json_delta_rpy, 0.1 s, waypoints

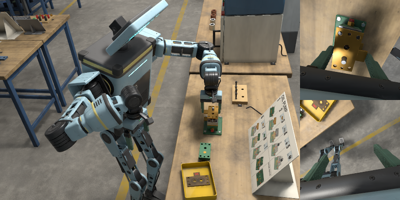R 340 -360 321, -1 0 -100, 0 -100 0, 110. L 445 159 113, 0 0 -100, -95 -33 0, 78. Base. Camera 956 -1090 1196, -48 65 -59, 85 52 -11

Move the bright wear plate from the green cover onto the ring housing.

{"right": {"position": {"x": -0.2, "y": 0.2, "z": 0.0}, "rotation": {"roll": 0.0, "pitch": -0.3, "yaw": -0.1}}, "left": {"position": {"x": 0.0, "y": 0.1, "z": -19.7}, "rotation": {"roll": 0.0, "pitch": 0.2, "yaw": 0.4}, "grip": 0.62}, "base": {"forward": 0.1, "left": 0.4, "turn_left": 0.0}}
